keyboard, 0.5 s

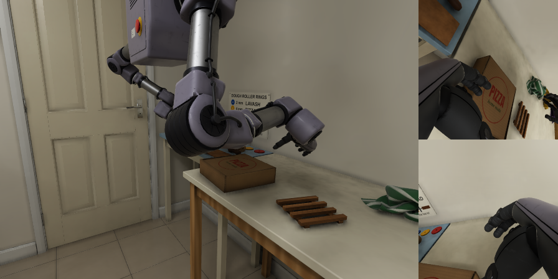R 275 186 783, -31 58 75, 90 -8 43, 79, tips 15 0 124, 25 93 125, 5 94 125, -15 94 122, -37 89 109. L -55 172 1043, 51 5 -86, -66 -61 -43, 90, tips 15 6 124, 25 -99 125, 5 -99 125, -15 -99 122, -39 -97 106. Base. Camera 370, 0 22 98, 100 -2 0

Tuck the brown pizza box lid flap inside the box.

R> r1 s2 L> d1 r1 w2
